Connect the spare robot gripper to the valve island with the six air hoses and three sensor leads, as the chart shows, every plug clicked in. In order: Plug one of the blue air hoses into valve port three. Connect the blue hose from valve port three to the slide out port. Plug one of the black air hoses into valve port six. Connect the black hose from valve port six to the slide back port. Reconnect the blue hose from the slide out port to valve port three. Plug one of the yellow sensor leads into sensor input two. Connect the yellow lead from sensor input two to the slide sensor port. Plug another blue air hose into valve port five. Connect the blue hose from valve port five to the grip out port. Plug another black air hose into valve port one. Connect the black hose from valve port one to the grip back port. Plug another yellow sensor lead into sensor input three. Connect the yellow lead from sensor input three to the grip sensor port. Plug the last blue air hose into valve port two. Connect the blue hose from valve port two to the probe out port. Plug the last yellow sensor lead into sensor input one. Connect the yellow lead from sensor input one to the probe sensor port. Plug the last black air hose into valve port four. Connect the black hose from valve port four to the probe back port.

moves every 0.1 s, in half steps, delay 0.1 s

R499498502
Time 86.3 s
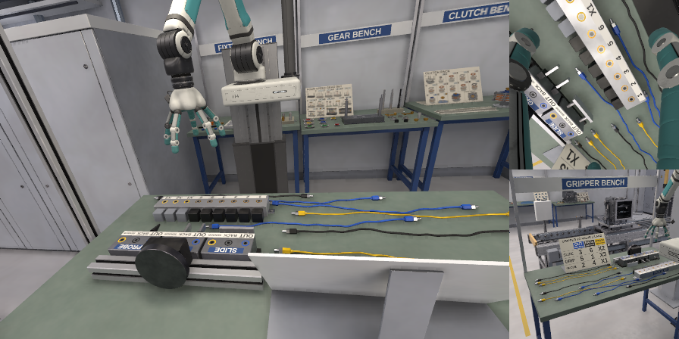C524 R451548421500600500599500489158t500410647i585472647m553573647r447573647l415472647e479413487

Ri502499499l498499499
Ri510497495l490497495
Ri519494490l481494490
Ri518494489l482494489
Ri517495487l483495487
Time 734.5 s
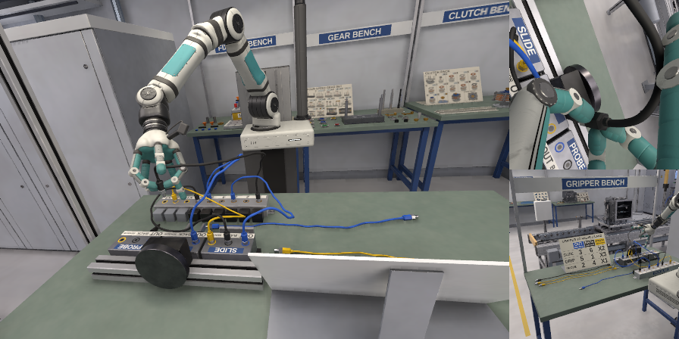C524 R438566368513571431402500482012t500486632i600468640m507512632r495513631l402468641e480469483

R504582505
R502580507
R501574506
R500566503
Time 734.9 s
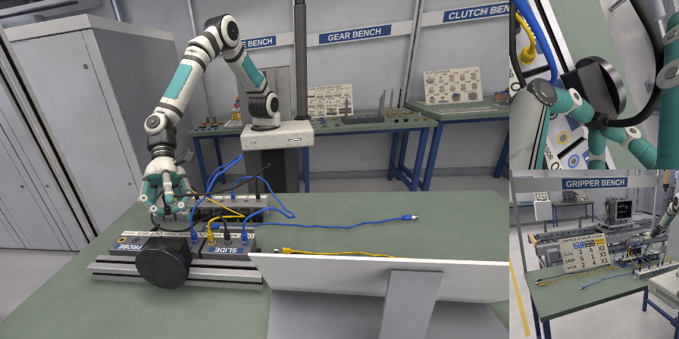C524 R438584369513570430402500482012t500486632i600468640m507512632r495513631l402468641e476475477

R500554503
R503544502
R502528504
R502514501
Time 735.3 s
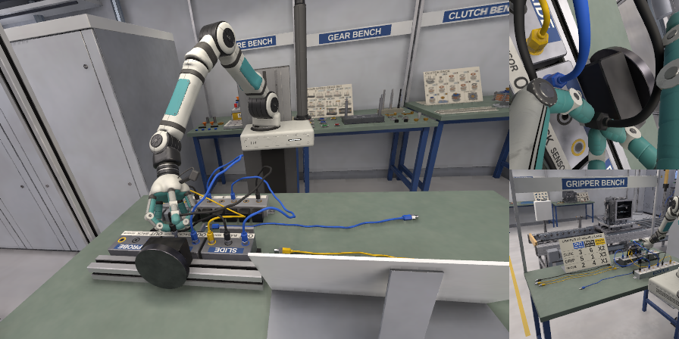C524 R439594369513570430402500482012t500486632i600468640m507512632r495513631l402468641e473479473

R500504503500502500500
hold
hold
hold
hold
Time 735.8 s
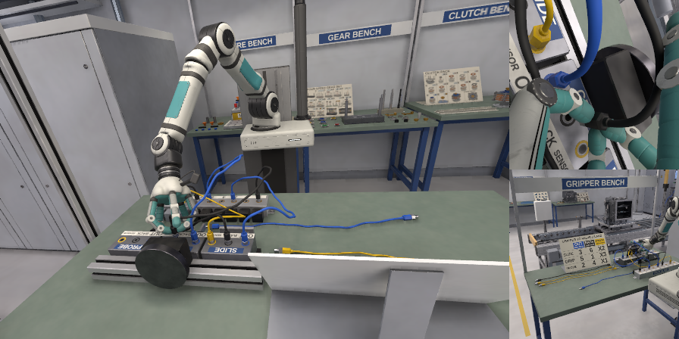C524 R439594369513570430402500482012t500486632i600468640m507512632r495513631l402468641e473479473

hold
R502500501
hold
R502498501
hold
hold
R502498501
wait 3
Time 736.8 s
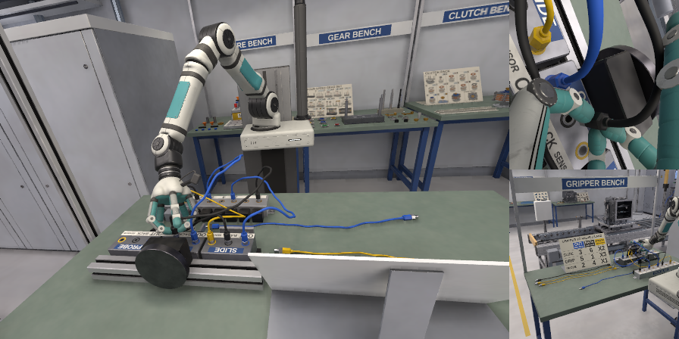C524 R439595369513570430402500482012t500486632i600468640m507512632r495513631l402468641e473479473

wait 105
R501508506
R503516510
R501516508
R501510506
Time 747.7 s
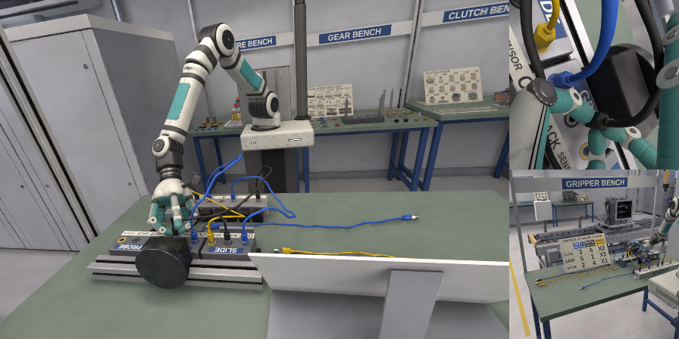C524 R439597369513570430402500482012t500486632i600468640m507512632r495513631l402468641e472480472

R501504506497500500500
R501502506
R499502504497500500500
R499502504496500499500
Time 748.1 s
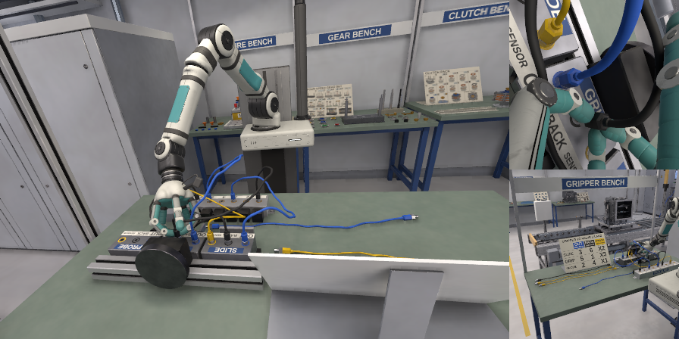C524 R439598370513569429402500482012t500486632i600468640m507512632r495513631l402468641e472481472

R498502506496500499500
R499502504496500499500
R499502504502500501500
R498502506509500502500
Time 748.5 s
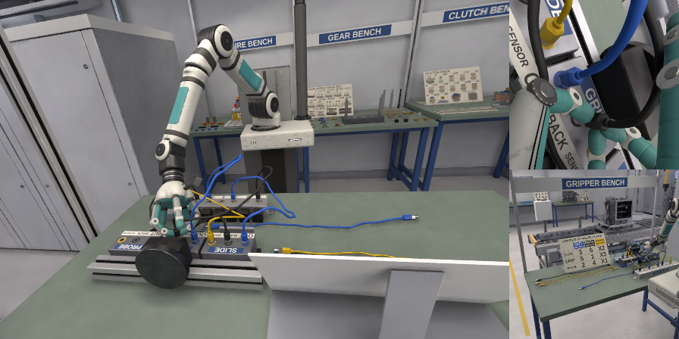C524 R439598370513567427402500482012t500486632i600468640m507512631r495513631l402468641e471481472

R499502504513500502500
R499502504518500503500
R499502504522500504500
R499502504524500505500
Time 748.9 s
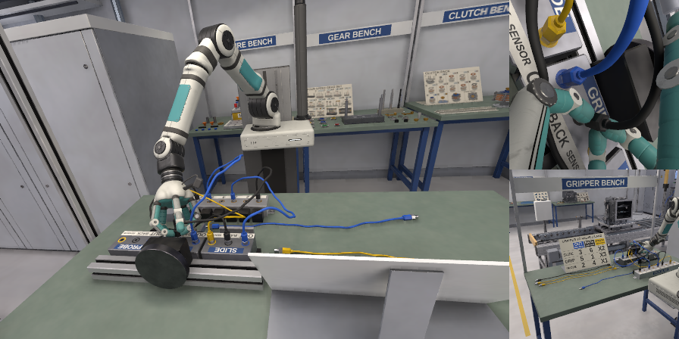C524 R439599371512576436402500482012t500486632i600468640m508511631r495513631l402468641e473480471

R499502504516500505500
hold
R499502504503500500500
hold
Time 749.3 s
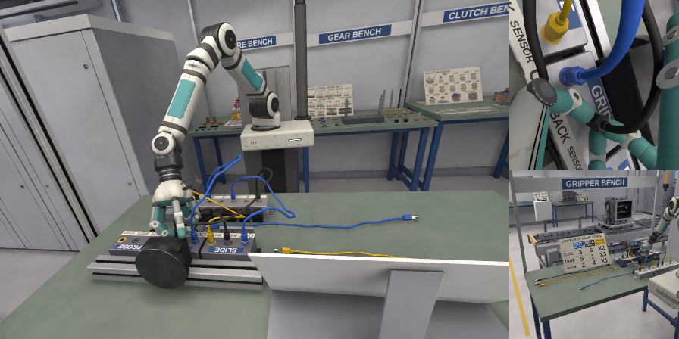C524 R439599371510581442402500482012t500486632i600468640m507511631r495513631l402468641e474480471

hold
hold
Rt500513490m494490492r503489493
R498502503500500500500t500518484m491486487r507485488
R498506503t500519483m490485486r507484487
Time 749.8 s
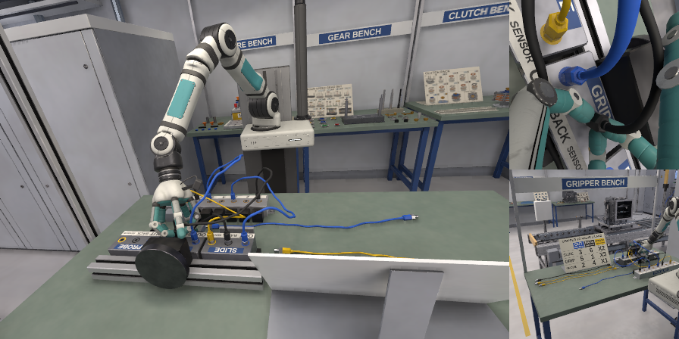C524 R439599371511581442402500482011t500486632i600468640m507511631r495513631l402468641e474480471

R499510504501500498500
R499514504
R498516503500500500500
R499516504
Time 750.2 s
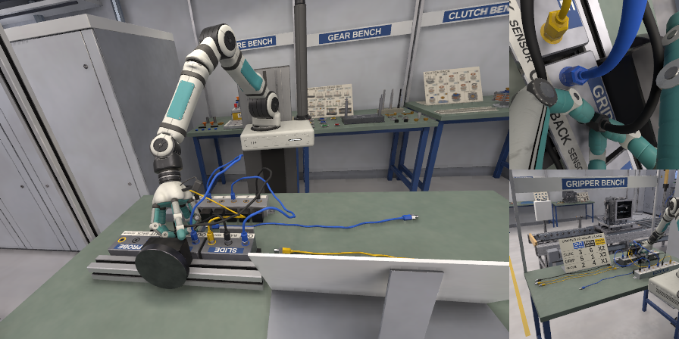C524 R439600371511580442402501482011t500486632i600468640m507511631r495512631l402468641e473481470

R499518504
R499518504
R500518503
hold
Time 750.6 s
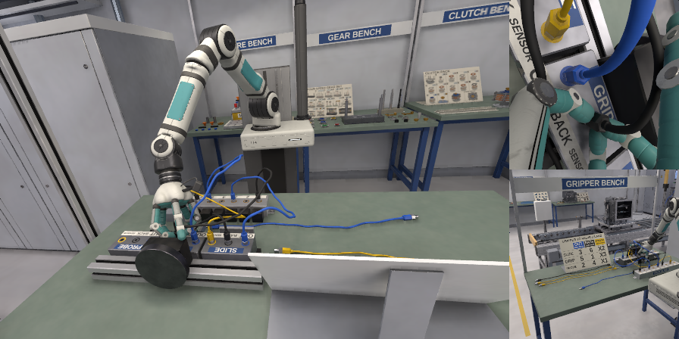C524 R439600371511580441402501482011t500486632i600468640m508511631r496512631l402468641e473481470

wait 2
R498510503
Rr507485487l498499498
R498508503t500513488i503499498m493491491r504490491l496498497
R498504503t500506495i504498497m498496497r500496497l492497494
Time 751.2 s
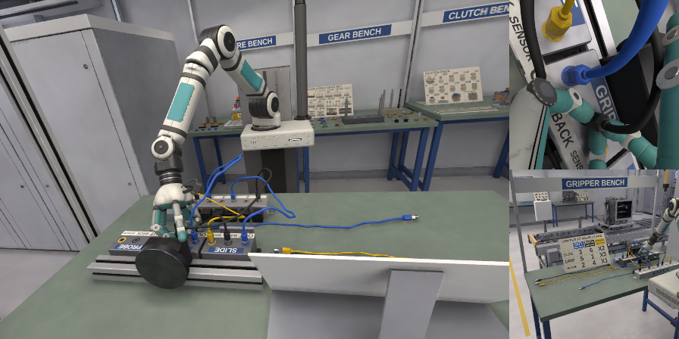C524 R439601371511580441402501482011t500486632i600468640m508511631r496512631l403468642e473482470

R499496504t500495500i510496491m503504501r494504501l486495489
R498486506t500498501i509497492m502503502r495502502l489497491
R493466510t500494501i509497492m504506502r494505503
R488448516t500497500i509497492m503503501r497502501
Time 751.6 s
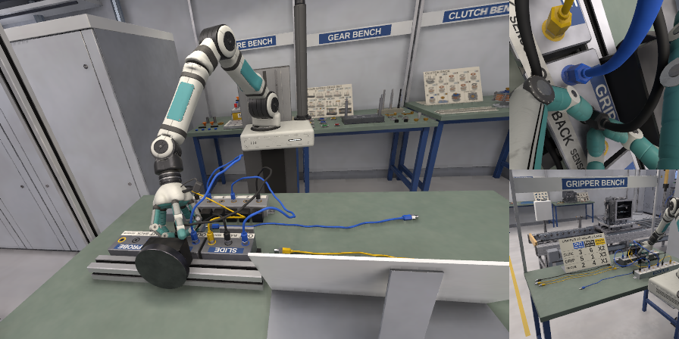C524 R439600371511581442402501482018t500482633i606465635m510514632r491514632l392465633e474480472

R476432525t500494500i506498494m503504501r496504501l496499496
R467424533502498501500t500499500i503499497m501501500r499501500
R467414537500492503500t500497500m502503500r497503500
R471408541499484504500t500499500m501501500r499501500
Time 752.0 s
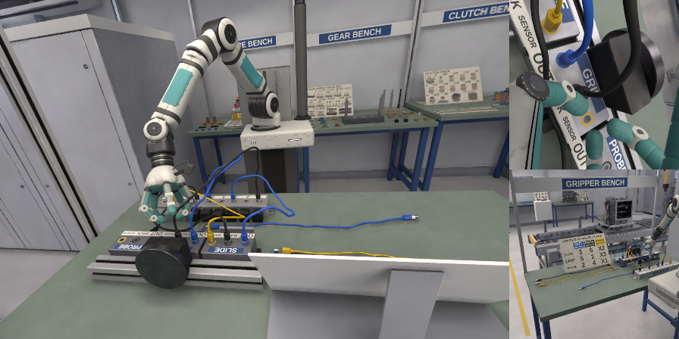C524 R433585377511581442402500481027t500478633i613463629m513517633r488517633l391465633e476473480

R481400541499472504500t500496500m503504500r497504500
R491394541498462506500t500499500i499500501m501501500r499501500
R500390540495454506500t500497500m502504500r497504500
R505388539492452507500t500494500m504505500r496505500
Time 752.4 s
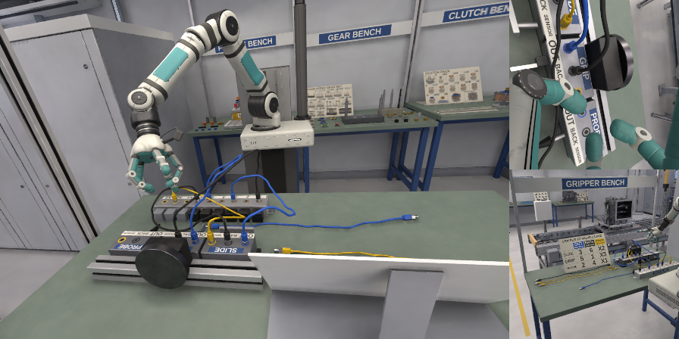C524 R430563386520580444409495460034t500475633i613463629m515520633r485520633l391465633e478467490

R508398536492454507500t500491503m506508503r494508503
R507412530491460506500t500489507m507509507r494509507
R505436524493470502500t500490510m506508509r495508509
R504458515496480502500t500490510m506508510r495507509
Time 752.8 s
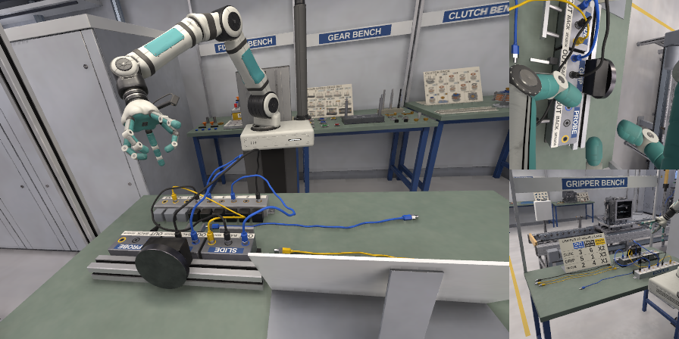C524 R432543393533578448426487434056t500464638i613463629m521529638r479529638l391465633e480464495

R502480507497490500500m504506507r496506507
hold
R502498501
hold
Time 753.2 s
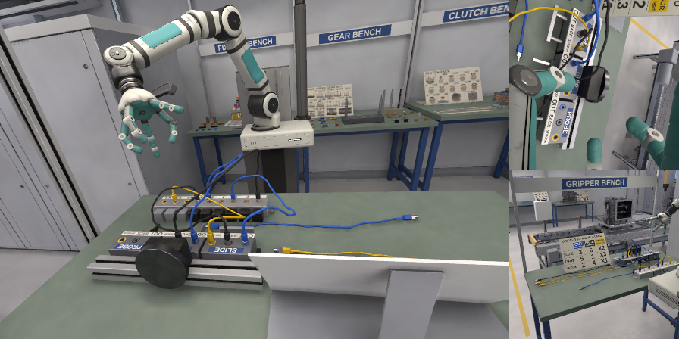C524 R432539394536578449430486430073t500456646i613463629m526536646r474536646l391465633e480464495

R503498502t500502498m498498498r502497498l496498496
R516496502503498502500t500502500m499498500r502497500
R537492501508494506500t500511497i498501502m494492498r506491496l498499498
R568488499513490510500t500503497i500500499m498497497r501498497l497499497
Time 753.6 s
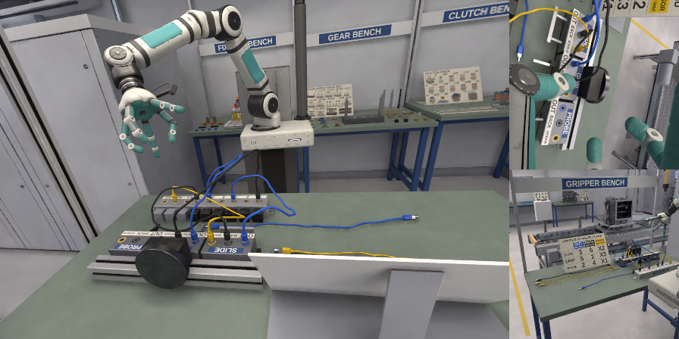C524 R434539394536579451431487429068t500458646i613463629m525535646r476534645l390464632e482463495

R595484497519484512500t500504493i501500499m497496493r502497493
R618480494525480514500t500503492m497496490
R630482493526478515500t500503494m499498494r502498494
R634484491524478515500t500502496m498498494r502497494
